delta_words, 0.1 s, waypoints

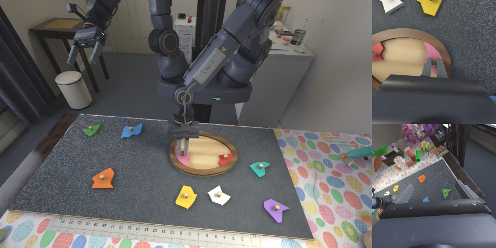R -366 299 613, -16 52 -84, -91 25 32, 110. L 2 546 397, -1 95 -33, -100 0 3, 13. Base. Camera 593, 2 71 71, 100 -3 0

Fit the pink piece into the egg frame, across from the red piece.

R right 0 L right 0 tipaway 0 open 17 B501500500
